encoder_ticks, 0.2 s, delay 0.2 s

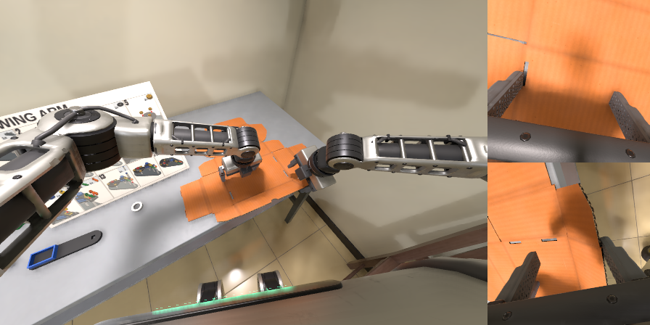R joints 65 67 -93 128 49 -64 145, 375 -224 51, 33 9 -94, -90 -25 -35, 77. L joints 78 2 -107 82 63 -75 104, 445 -39 17, 26 8 -96, 28 -96 0, 109. Torso joints 427. Base. Head -8 52. Camera 112 -11 494, 62 -9 -78, -14 -99 0
2787,2806,993,3508,2605,1318,3698,77,2931,2071,834,2977,2770,1197,3232,109,427,0,0,2048,1957,2636

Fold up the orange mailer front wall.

2896,2652,1020,3279,2899,1196,3536,75,2915,2077,823,2973,2766,1220,3214,110,425,0,0,2048,1957,2636
